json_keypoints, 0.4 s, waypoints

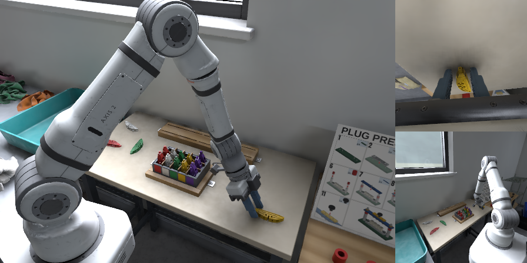R 351 -409 16, -13 -49 -86, 97 -26 0, 30. Base. Camera -243 -420 688, 78 25 -57, 31 -95 0
{"arm": {"points": [366.1, -349.9, 119.4, 326.4, -402.2, 15.8, 375.2, -415.2, 16.0]}, "base": [0.0, 0.0, 0.000]}

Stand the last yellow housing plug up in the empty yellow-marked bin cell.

{"arm": {"points": [366.0, -349.9, 119.8, 334.6, -404.5, 16.2, 366.9, -413.1, 16.4]}, "base": [0.1, 0.0, 0.000]}
